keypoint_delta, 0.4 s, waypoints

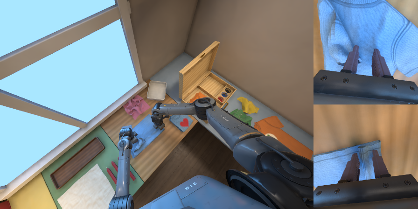R 25 917 181, 10 99 -10, 69 -14 -71, 32. L -183 919 80, 9 99 -10, -69 13 71, 32. Base. Head -25 67. Camera 952, 0 92 40, 100 0 0

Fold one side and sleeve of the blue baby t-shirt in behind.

R491476510499499500493502506 L496476497492502510507500494 B500500500
